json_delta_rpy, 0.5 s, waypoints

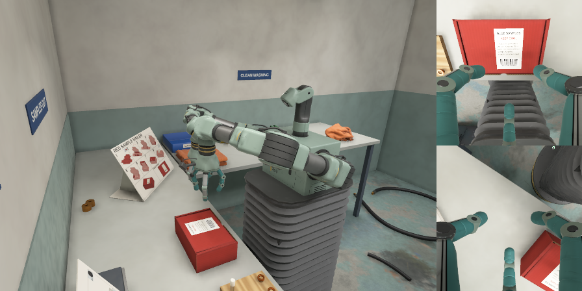R 395 -220 182, -11 -21 -97, 1 98 -21, 72, tips 0 -44 147, 38 22 147, -38 22 146. L 460 0 222, 0 0 -100, 47 -88 0, 80, tips 0 48 147, 41 -24 146, -41 -24 147. Base. Camera 831 783 701, -44 -83 -33, -89 46 2

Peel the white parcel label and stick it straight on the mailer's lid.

{"done": true}
